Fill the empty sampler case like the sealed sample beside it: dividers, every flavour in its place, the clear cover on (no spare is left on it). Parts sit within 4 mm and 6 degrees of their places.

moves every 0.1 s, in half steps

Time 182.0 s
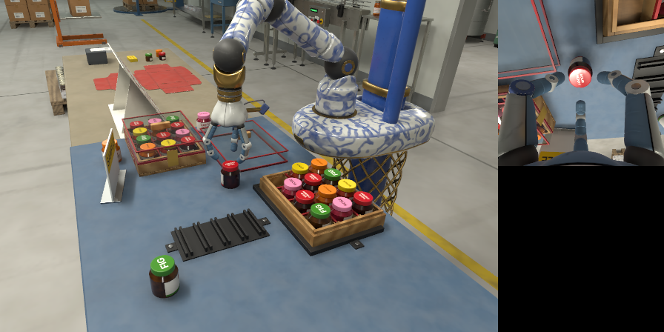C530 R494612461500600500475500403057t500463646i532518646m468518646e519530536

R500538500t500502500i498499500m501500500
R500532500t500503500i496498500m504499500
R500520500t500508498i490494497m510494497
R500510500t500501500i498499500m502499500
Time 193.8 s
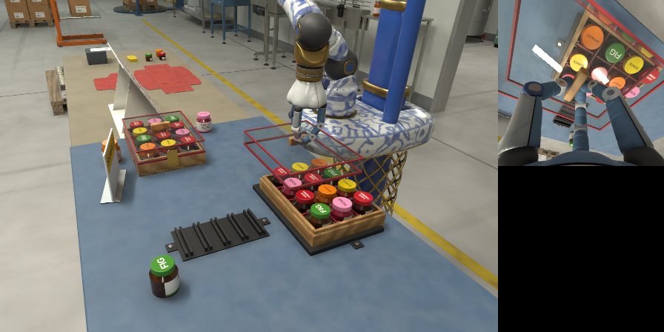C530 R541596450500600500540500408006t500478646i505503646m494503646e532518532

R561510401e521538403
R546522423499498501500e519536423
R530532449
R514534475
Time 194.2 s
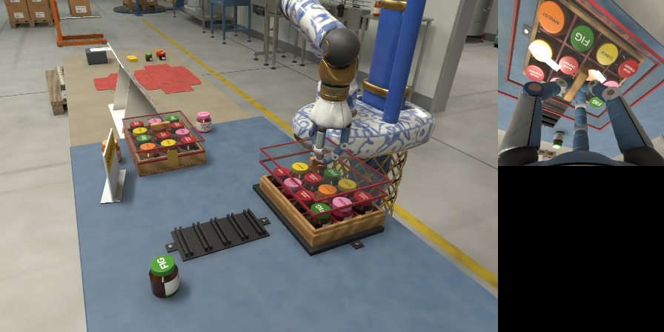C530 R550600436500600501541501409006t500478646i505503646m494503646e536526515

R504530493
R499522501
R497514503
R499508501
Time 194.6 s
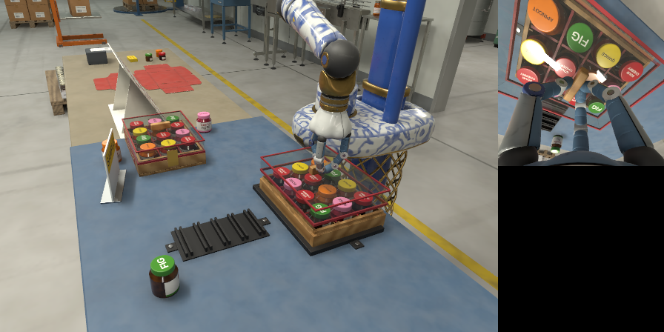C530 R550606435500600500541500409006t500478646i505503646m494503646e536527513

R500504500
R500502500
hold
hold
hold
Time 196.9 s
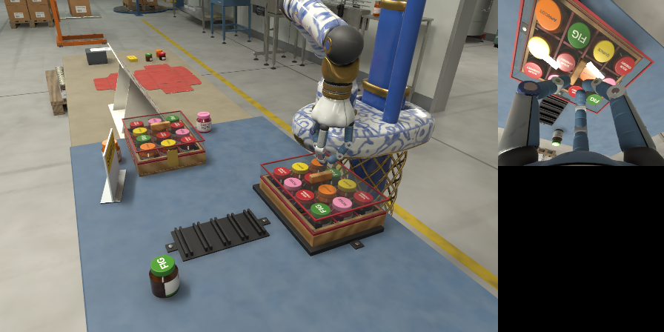C530 R550599434499600500541501409017t500473646i509505646m490505646e538525513

R500420500t500486500i519511500m482511500
R500444500t500492500
R500470500t500499500
R500488500t500502500
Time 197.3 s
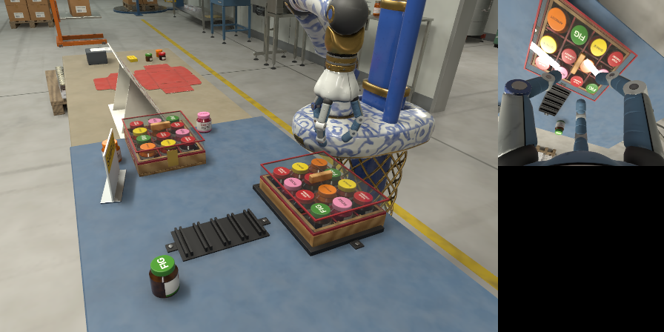C530 R551585434500600501541501409057t500458646i529517646m471517646e541522514

Rt500504500
Rt500504500
Rt500504500
Rt500502500
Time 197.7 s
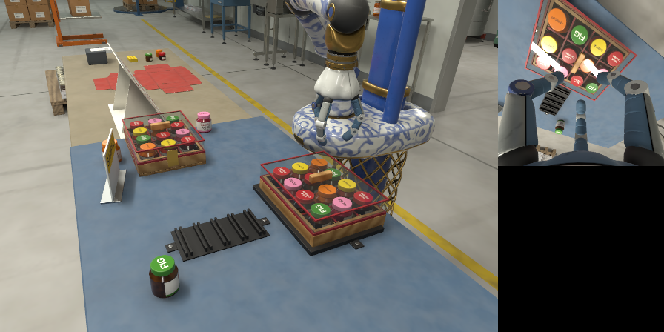C530 R551584434500600501541501409056t500463647i531518646m469518646e541522514

hold
hold
hold
hold
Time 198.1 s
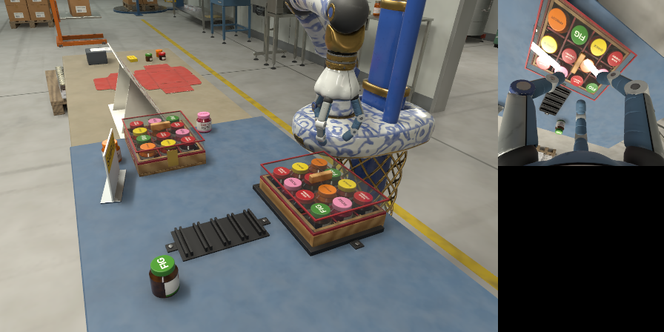C530 R551584434500600501541501409055t500464646i531518646m469518646e541522514

hold
hold
hold
hold
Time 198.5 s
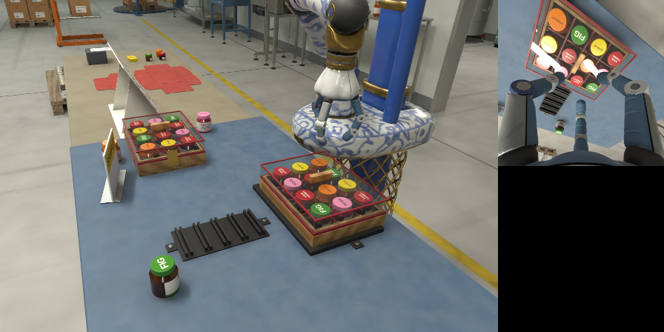C530 R551584434500600501541501409055t500464646i531518646m469518646e541522514

done
